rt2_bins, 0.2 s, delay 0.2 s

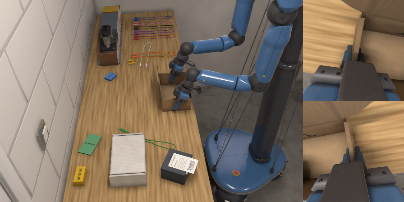R 487 -121 904, 39 -3 -92, -1 -100 3, 14. L 489 110 889, 39 2 -92, -2 -100 -4, 14. Base. Camera 649 1353 2056, -2 -75 -67, -100 7 -5

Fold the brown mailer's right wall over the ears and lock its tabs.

0 128 128 124 127 128 128 230 128 128 128 128 128 128 225 128 128 128
